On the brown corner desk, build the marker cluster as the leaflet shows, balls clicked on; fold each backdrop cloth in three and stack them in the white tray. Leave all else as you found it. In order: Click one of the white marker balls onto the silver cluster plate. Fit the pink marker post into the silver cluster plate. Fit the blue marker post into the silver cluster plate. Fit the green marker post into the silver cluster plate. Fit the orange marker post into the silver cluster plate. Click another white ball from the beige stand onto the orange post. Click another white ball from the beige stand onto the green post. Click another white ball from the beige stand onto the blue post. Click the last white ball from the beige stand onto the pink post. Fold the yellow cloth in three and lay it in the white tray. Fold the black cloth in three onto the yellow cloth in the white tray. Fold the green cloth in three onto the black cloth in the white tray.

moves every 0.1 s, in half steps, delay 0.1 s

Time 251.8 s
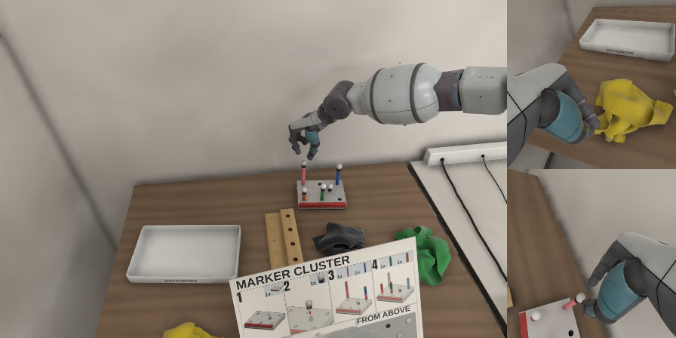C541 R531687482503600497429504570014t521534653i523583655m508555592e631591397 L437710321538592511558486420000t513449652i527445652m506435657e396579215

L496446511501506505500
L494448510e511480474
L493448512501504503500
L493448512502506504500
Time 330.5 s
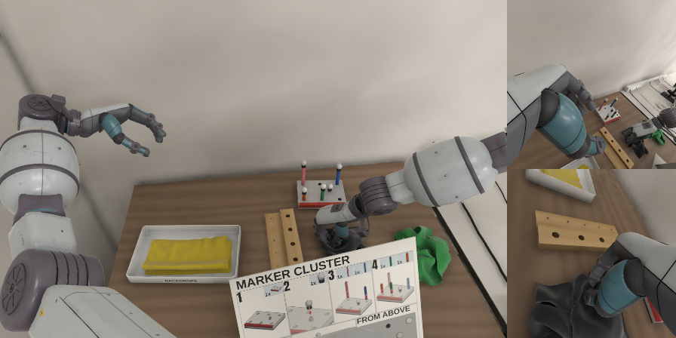C541 R546724419506600496416507553000t523551650i529570654m506571653e658604388 L430632434576557470464500407049t522477654i530407655m505407655e418619324

R502480501i500487495
R500464500e504468505
R498454499t501515494m500495498e504460505
R500446500498502499500i499487495
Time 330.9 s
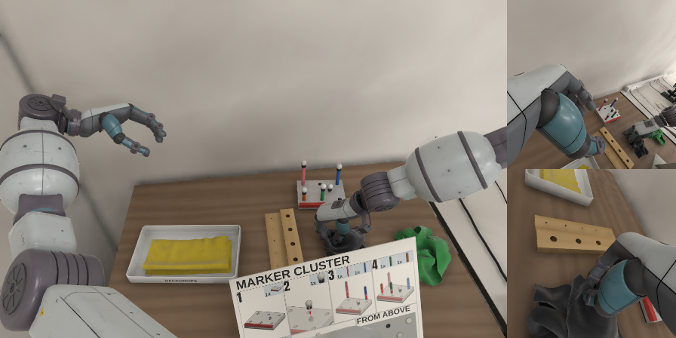C541 R546719419505600496416506553000t523551650i530570654m506570653e659601388 L430633434576557470464500407049t522477654i530407655m505407655e418619324

R501446498496504500500
R500448500496504500500
R500450500496504500500
R500448500496504500500
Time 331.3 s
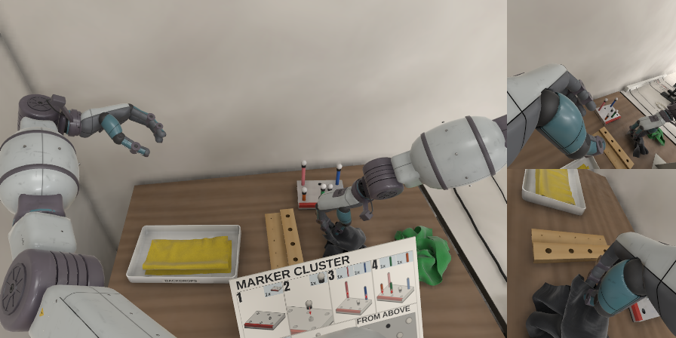C541 R546708419505600494417508555000t523551650i529570654m506569653e661594388 L430633434576557470464500407049t522477654i530407655m505407655e418619324

R502448501496504500500e504460500
R500448500496504500500
R500448500496506500500
R500456500496504500500
